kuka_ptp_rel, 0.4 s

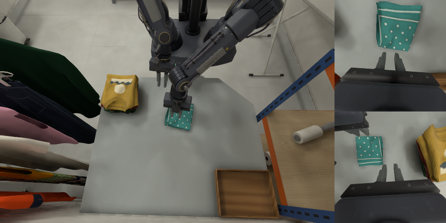R joints -27 18 -9 142 92 -25 -74, 354 -159 134, 42 -5 -90, -15 -99 -2, 20. L joints -26 59 15 83 -46 49 -124, 497 -90 98, 18 -4 -98, 16 99 -1, 24. Torso joints 535. Base. Camera 817 -108 817, -42 -3 -91, -3 100 -2

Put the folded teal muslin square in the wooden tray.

R: PTP_REL {A1 0.27, A2 -8.81, A3 0.07, A4 3.28, A5 5.06, A6 -1.50, A7 -8.58}
L: PTP_REL {A1 -3.37, A2 -6.34, A3 -8.41, A4 14.46, A5 -10.79, A6 -15.94, A7 13.71}
L: GRIP(27.7)
